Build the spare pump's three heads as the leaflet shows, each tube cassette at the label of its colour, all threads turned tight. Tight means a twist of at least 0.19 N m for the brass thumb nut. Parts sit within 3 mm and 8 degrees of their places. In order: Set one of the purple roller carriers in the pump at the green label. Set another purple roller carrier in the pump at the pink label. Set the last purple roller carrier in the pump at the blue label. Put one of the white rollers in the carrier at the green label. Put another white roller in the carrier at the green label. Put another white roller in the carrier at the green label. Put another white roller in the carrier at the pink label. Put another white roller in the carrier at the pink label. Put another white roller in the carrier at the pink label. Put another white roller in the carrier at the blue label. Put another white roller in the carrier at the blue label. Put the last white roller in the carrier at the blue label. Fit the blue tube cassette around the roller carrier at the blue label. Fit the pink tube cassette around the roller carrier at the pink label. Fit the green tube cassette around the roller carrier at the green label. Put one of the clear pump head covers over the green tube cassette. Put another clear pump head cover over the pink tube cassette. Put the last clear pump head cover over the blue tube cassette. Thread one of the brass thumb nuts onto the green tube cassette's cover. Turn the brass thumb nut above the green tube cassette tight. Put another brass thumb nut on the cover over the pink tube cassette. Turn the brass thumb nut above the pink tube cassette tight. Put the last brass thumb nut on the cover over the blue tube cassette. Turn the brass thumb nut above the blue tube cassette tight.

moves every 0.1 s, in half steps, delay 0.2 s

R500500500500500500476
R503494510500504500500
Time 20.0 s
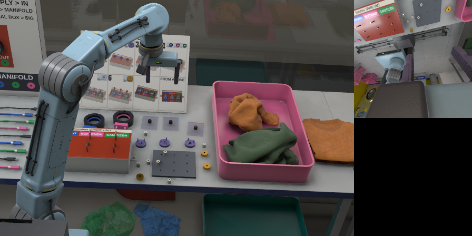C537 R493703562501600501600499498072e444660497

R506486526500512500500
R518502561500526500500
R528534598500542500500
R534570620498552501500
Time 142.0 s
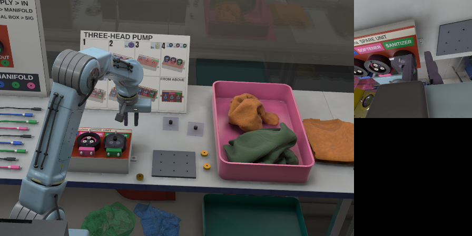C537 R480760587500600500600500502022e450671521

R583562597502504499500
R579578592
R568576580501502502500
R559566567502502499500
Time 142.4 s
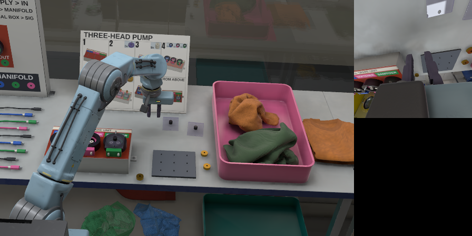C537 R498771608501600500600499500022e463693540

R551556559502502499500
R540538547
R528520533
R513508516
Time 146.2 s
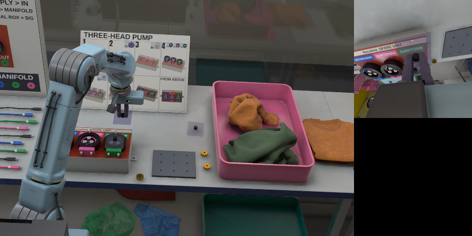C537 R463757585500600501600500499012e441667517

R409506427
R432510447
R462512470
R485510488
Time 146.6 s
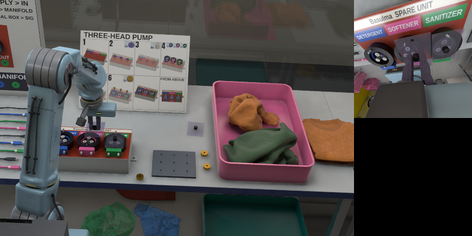C537 R444759570500600501600500499012e432660505

R494504496
hold
hold
R500506500
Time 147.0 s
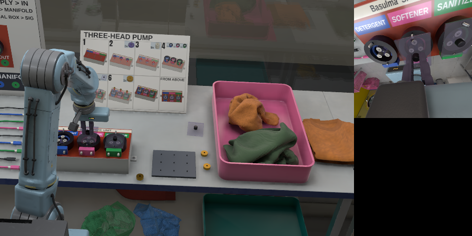C537 R442760568500600501600500499012e431660504

R500512500500502500500
R501518502
R500522500
R500520500
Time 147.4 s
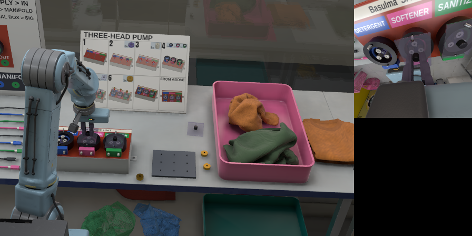C537 R442762568500600501600500498012e432660505

R500512500
R500506500
hold
hold
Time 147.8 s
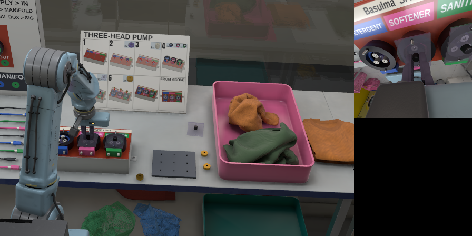C537 R442765568500600501600500498012e432661507

R500502500500500500510
R500502500500500500507
hold
hold
R500498500
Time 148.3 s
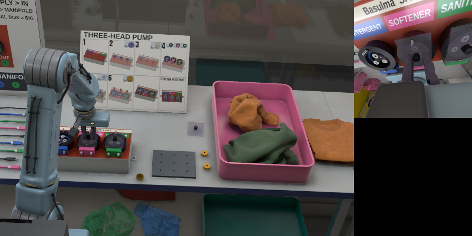C537 R442765568500600501600500498019e432661507

hold
R500486500
R500468500
R519460511502506499500
R550466528502516499500
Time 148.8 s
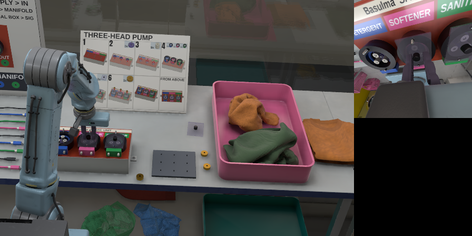C537 R442763568500600501600500498019e432660505

R584480545503526501503
R606492558506534499503
R619498565508538498500
R621502566506540499500
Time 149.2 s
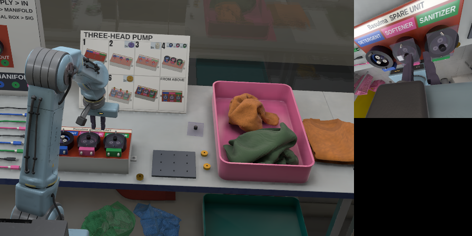C537 R455757576501600503599500483022e437663510

R626502566505540497500
R623500565507538496500
R624506567507540496500e560558559
R621518566506540495500e563568562
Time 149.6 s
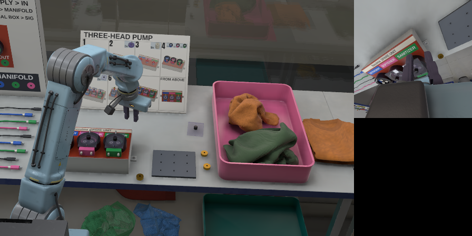C537 R482757590503600507589500455022e448672523

R621542566506538495500e562584569
R620572564506538495500e565602575
R611588560504536495500
R595582550504530495500
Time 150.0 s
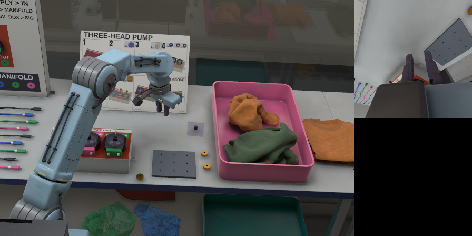C537 R509763604509599509572500431022e462690538

R580568542504526495500
R569556539503524496500
R554538531503518496500
R532516519503510496500
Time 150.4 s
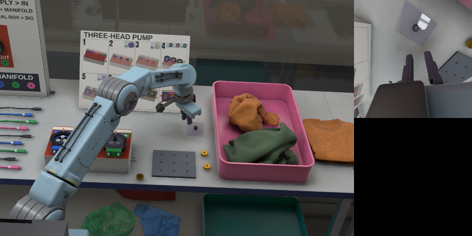C537 R530779615514599509554500416022e474716549

R515506508
hold
hold
R498504501
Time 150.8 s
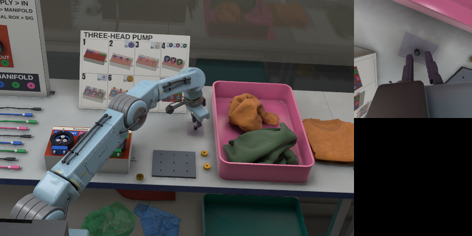C537 R536783618516598509549500413022e477724551

R498510501
R499518498
R499522498
R500520500
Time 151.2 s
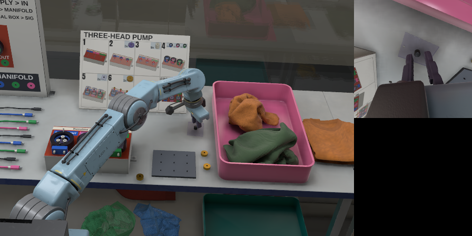C537 R536785618516598509549500413022e477724551

R501514502
hold
hold
hold
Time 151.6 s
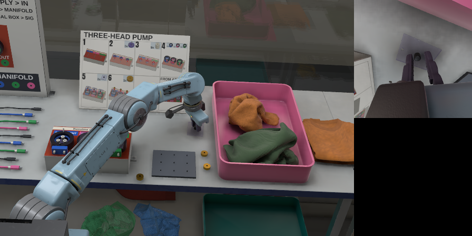C537 R536788618516598509549500413022e477725551

R500500500500500500478
hold
hold
hold
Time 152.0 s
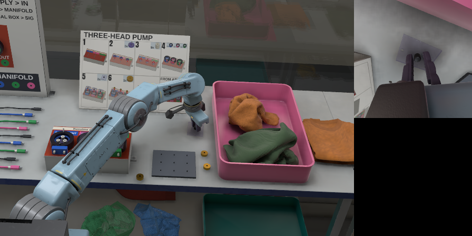C537 R536788618516598509549500413013e477725551

hold
hold
R494492496
R482476491
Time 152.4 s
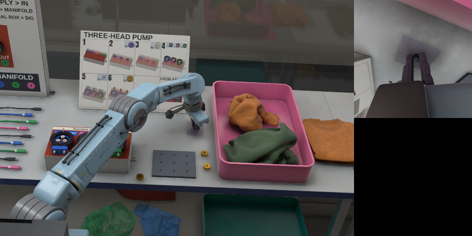C537 R536788618516598509549500413012e477725551

R463450485
R441426476
R423412468500498500500
R408406461
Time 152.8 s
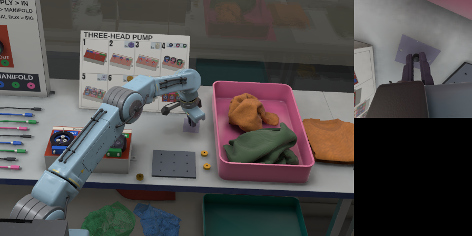C537 R528778615516598509549500413012e470710548

R394400455498498501500
R380414449498496501500
R376452447
R374484447498498501500
